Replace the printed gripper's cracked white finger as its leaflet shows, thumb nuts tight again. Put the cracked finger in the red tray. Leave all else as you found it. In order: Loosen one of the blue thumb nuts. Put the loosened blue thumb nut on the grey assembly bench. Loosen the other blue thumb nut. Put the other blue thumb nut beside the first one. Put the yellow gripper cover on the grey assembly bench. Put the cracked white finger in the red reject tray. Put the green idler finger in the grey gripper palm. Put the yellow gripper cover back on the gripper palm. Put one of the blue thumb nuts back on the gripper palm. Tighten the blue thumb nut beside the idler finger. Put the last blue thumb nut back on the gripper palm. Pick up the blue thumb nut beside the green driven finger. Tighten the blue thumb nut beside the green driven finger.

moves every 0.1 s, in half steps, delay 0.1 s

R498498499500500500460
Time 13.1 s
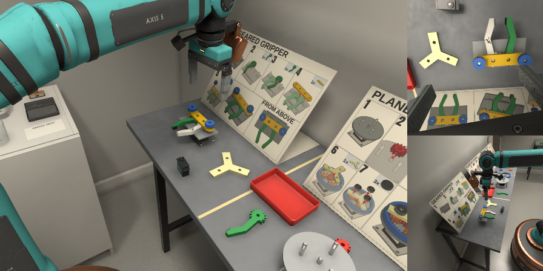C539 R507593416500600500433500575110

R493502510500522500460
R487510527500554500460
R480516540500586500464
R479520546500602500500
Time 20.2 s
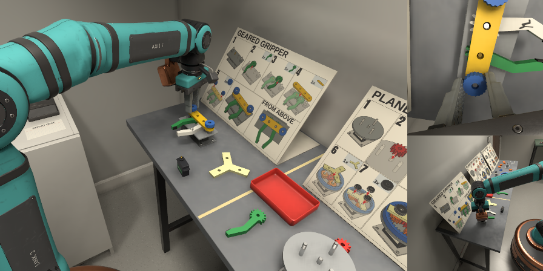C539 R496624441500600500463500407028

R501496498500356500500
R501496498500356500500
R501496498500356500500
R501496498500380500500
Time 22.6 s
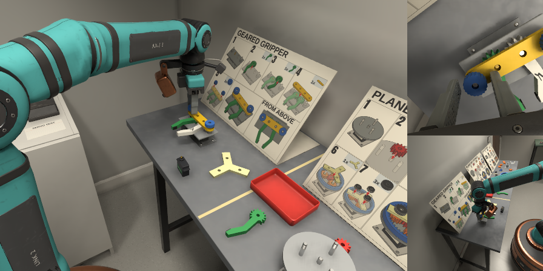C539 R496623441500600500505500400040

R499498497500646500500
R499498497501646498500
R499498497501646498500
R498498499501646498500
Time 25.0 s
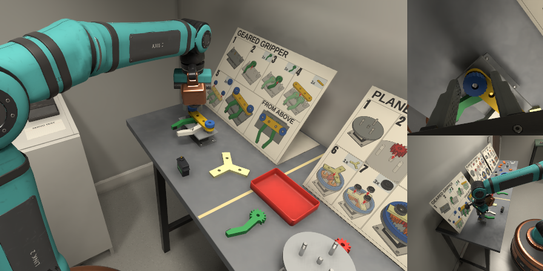C539 R496623442501600500599499485040

hold
hold
hold
hold
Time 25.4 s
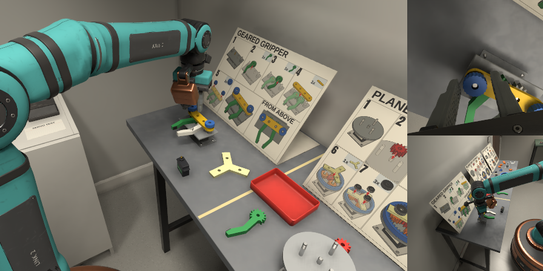C539 R496623441500600500596500473040

R499498497500500500484
hold
hold
hold
R501498498500488500500
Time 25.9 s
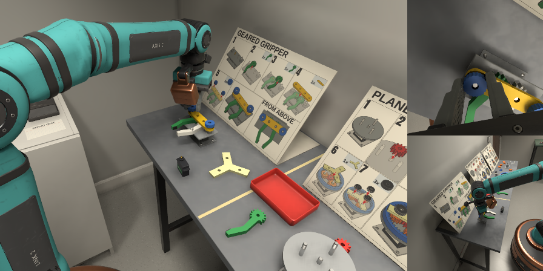C539 R496623441500600500596499473029

R501498498500446500494
R501498498500402500500
R501498498500370500500
R501498498500358500500
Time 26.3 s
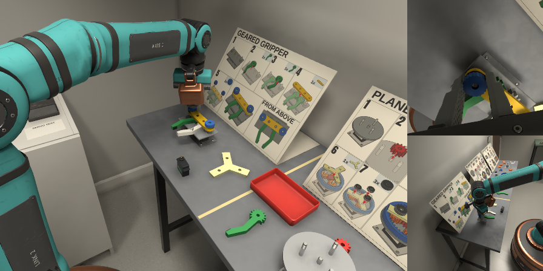C539 R496623441500600500600500505029

R501498498500354500500
R501496498500352500500
R501496498500352500500
R501496498500352500500
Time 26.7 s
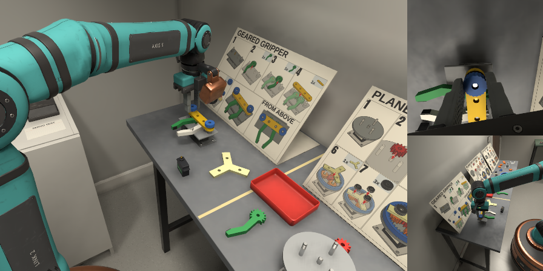C539 R496623441500600500557500582028

R501496498500352500500
R501496498500352500500
R501496498500352500500
R501496498500352500500
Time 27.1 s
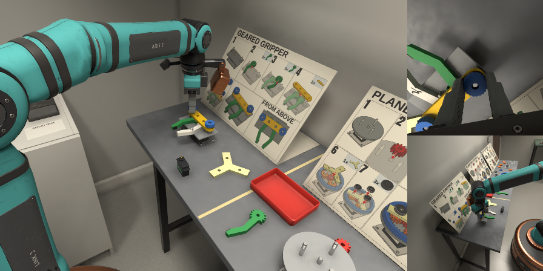C539 R496623441500600500489500599028

R501496498500352500500
R501496498500352500500
R501496498500352500500
R501496498500354500500
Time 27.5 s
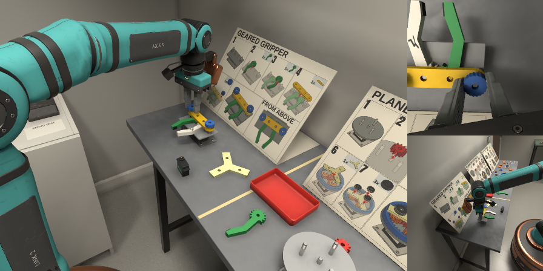C539 R496623441500600500414500551028

R501496498500354500500
R500496500500352500500
R500496500500352500500
R500496500500352500500
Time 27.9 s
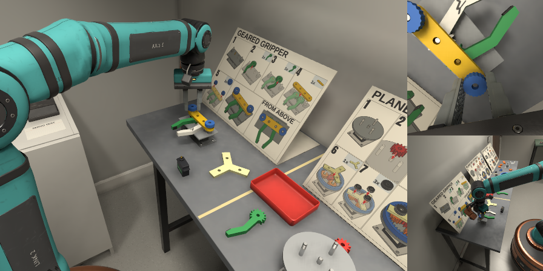C539 R496623441500600500402500482028

R500496500500352500500
R500496500500352500500
R500496500500352500500
R500496500499352502500
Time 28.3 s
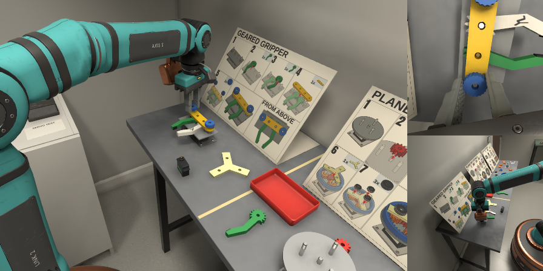C539 R496623441500600500455500410028

R500496500500352500500
R500496500500352500500
R501496498500352500500
R501496498500366500500
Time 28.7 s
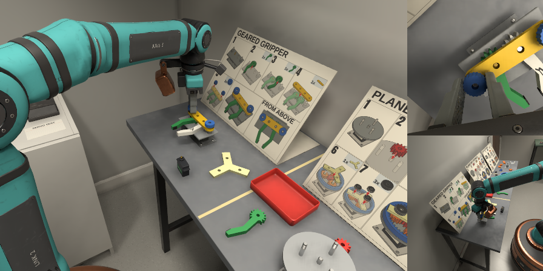C539 R496623441500600500526500403028

R499496497500408500500
hold
R498496499500482500500
hold
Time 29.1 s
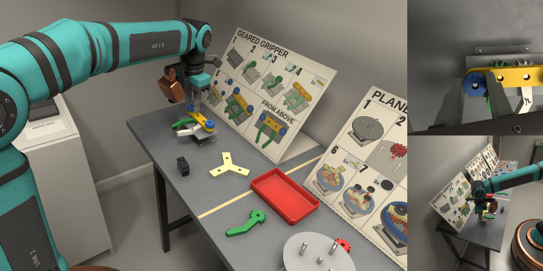C539 R496623441500600500569500428028

hold
R501496498500500500512
hold
R499498497
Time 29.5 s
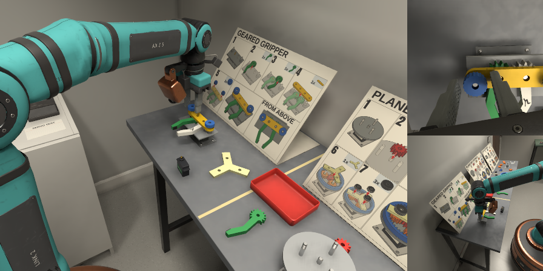C539 R496623442500600500570500428040

R499498497500532500500
R498498499500576500500
R498498499500618500500
R498498499500638500500
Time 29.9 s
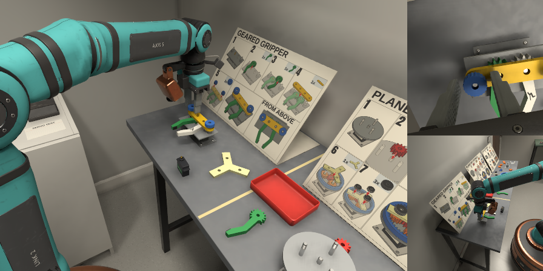C539 R496623442500600500552500414040

R499498497500644500500
R499498497500646500500
R499498497500646500500
R499498497501646498500
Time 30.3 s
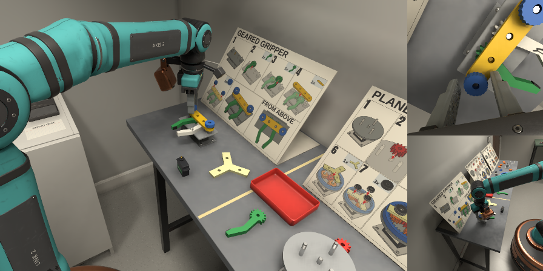C539 R496623442500600499474499403040

R499498497501646498500
R499496497501646498500
R499496497502646501500
R499496497502646501500
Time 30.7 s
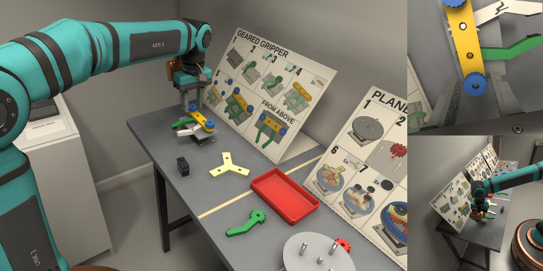C539 R496623442500600500407500463040

R499498497501646498500
R499498497501646498500
R498498499500646500500
R498498499500646500500
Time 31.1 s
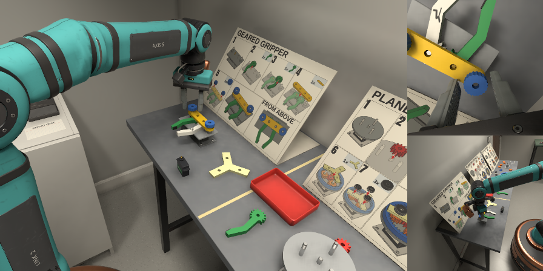C539 R496623441500600500406500533040

R498498499500646500500
R499498497500646500500
R499498497500646500500
R499496497500646500500
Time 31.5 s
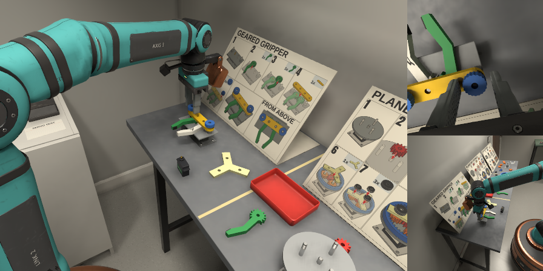C539 R496623441500600500470500595040

R499498497498646499500
R498498499498646499500
R498498499498646499500
R500498500500646500500
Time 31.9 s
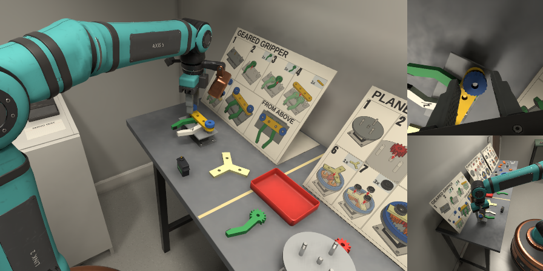C539 R496623441500600500549500587040

R501496498500646500500
R499496497500646500500
R499498497500646500500
R499498497500646500500
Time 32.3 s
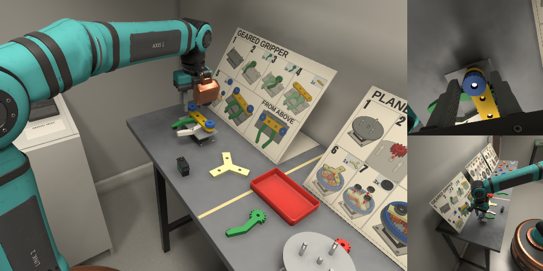C539 R496623442500600500594500533040

R499498497500614500500
R499498497500570500500
hold
hold
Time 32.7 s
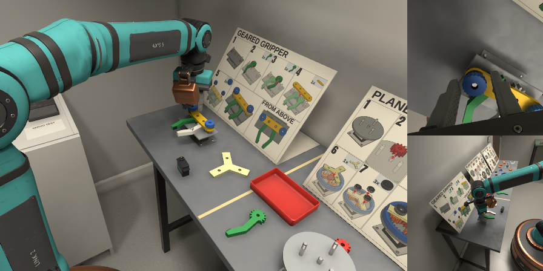C539 R496623441500600500596500473040

hold
hold
R498496499500500500484
hold
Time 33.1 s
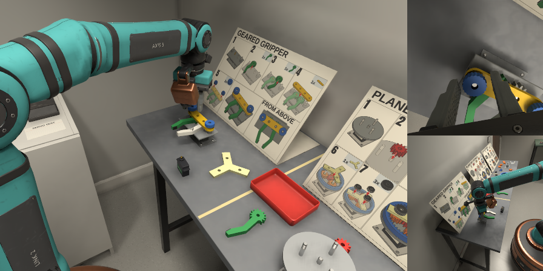C539 R496623441500600500596500473029

hold
hold
R501496498500486500494
R501496498500444500500
R501496498500402500500
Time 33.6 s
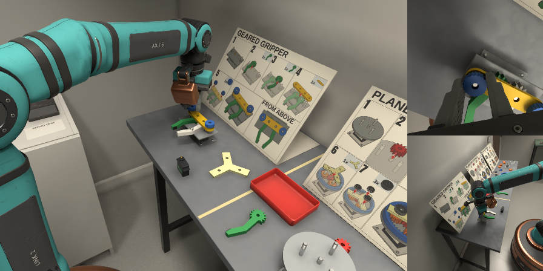C539 R496623441500600500597500476029

R501496498500370500500
R500496500500358500500
R500496500500354500500
R500496500500352500500
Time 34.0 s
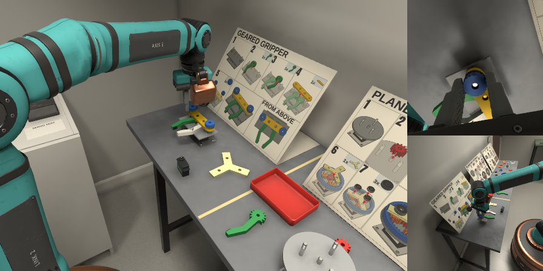C539 R496623441500600500585500552028

R501496498500352500500
R501496498500352500500
R501496498500352500500
R501496498500352500500
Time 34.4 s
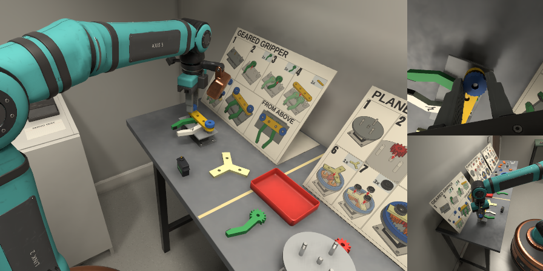C539 R496623441500600500530500595028

R501496498500352500500
R501496498500354500500
R501496498500354500500
R500496500500354500500
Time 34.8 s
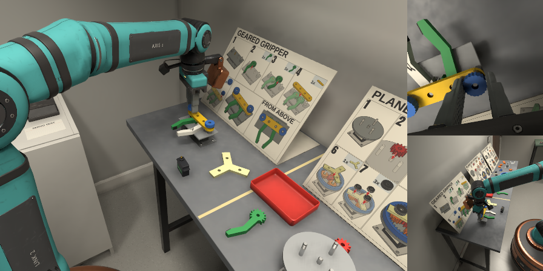C539 R496623441500600500442500581028

R500496500500352500500
R500496500500352500500
R500496500500352500500
R501496498500352500500
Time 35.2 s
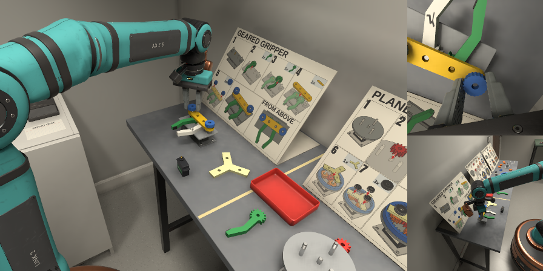C539 R496623441500600500403500523028

R501496498500352500500
R500496500500352500500
R500496500500352500500
R500496500500352500500
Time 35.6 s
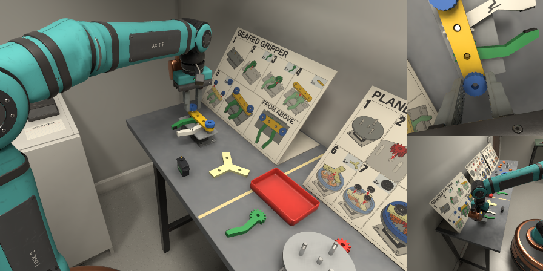C539 R496623441500600500423500436028

R500496500500352500500
R500496500500354500500
R500496500500354500500
R500496500500354500500
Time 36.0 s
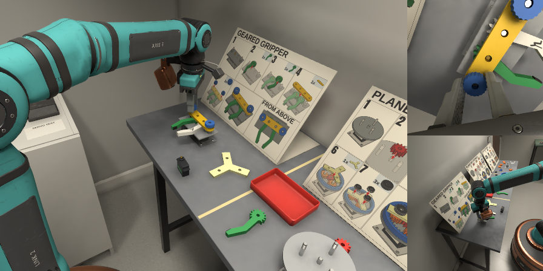C539 R496623441500600500495500400028

R501496498500352500500
R501496498500366500500
R501496498500406500500
hold
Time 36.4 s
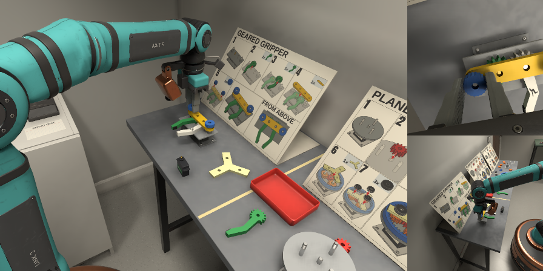C539 R496623441500600500559500419028

hold
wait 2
R499498497
hold
hold
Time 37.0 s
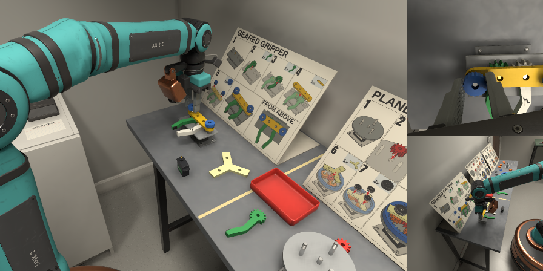C539 R496623441500600500570500428028

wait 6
R499498497500500500512
hold
hold
hold
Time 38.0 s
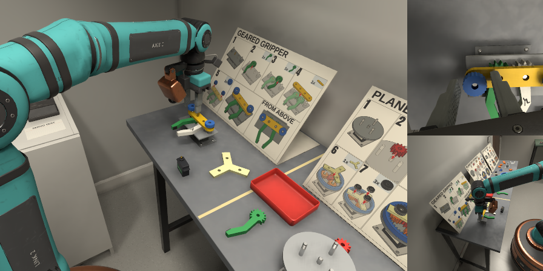C539 R496623441500600500570500428040

R498496499500516500500
R500496500500558500500
R500496500500602500500
R501498498500632500500
R499498497500642500500
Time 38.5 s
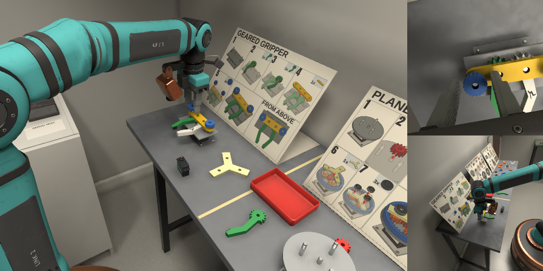C539 R496623442500600500550500413040

R499498497501646498500
R499496497501646498500
R498496499501646498500
R499496497502646501500
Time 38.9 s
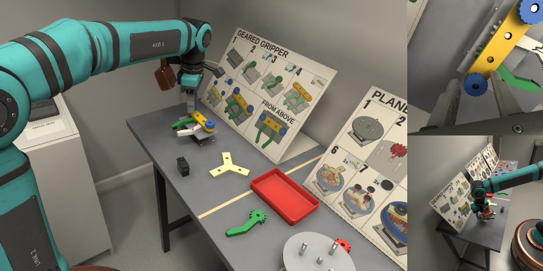C539 R496623442500600499472499404040

R499498497502646501500
R499498497503646499500
R499498497501646498500
R498498499501646498500
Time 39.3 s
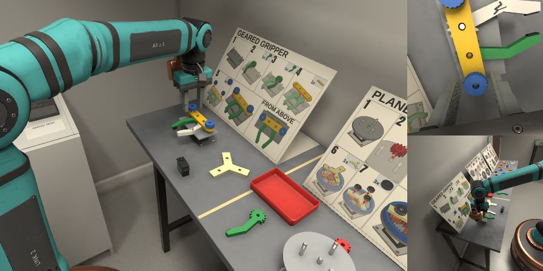C539 R496623441500600500411500455040

R498498499500646500500
R498498499500646500500
R499498497500646500500
R499496497500646500500
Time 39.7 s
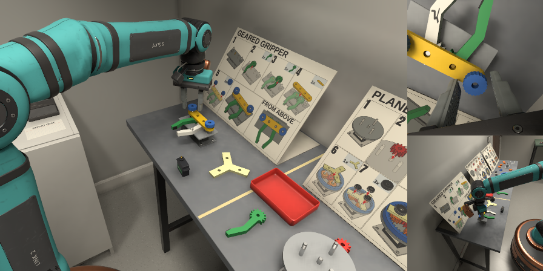C539 R496623442500600500410500545040

R499496497500646500500
R499496497500646500500
R499498497501646498500
R499498497501646498500
